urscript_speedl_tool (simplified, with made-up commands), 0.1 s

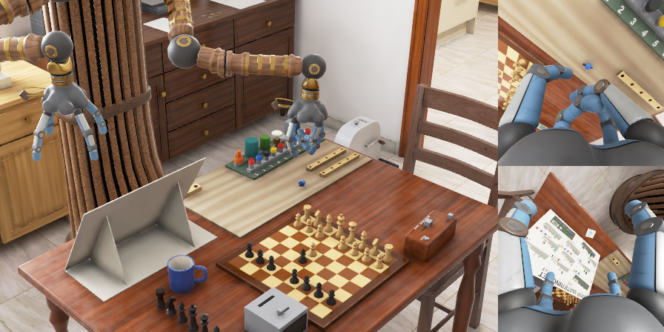R -509 953 1826, 0 100 0, 70 0 72, 195, tips 0 -110 179, 109 0 179, 0 109 179, -109 0 179. L 173 1149 2125, -9 98 -18, -61 9 79, 0, tips 0 -17 153, 35 0 179, 0 25 111, -35 0 179. Base. Camera 2042, 0 49 87, 100 1 0

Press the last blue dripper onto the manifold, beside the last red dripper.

right: speedl(in_tool([0.000, 0.000, 0.000, 0.00, 0.00, 0.00]), a=5)
right: rq_move(0)
right: set_thumb([0.000, 0.000, 0.000])
right: set_index([0.000, 0.000, 0.000])
right: set_middle([0.000, 0.000, 0.000])
right: set_ring([0.000, 0.000, 0.000])
left: speedl(in_tool([-0.004, 0.013, 0.024, 0.08, 0.22, 0.53]), a=5)
left: rq_move(255)
left: set_thumb([0.000, 0.000, 0.000])
left: set_index([0.000, 0.000, 0.000])
left: set_middle([0.000, 0.000, 0.000])
left: set_ring([0.000, 0.000, 0.000])
set_base([0.000, 0.000, 0.00])
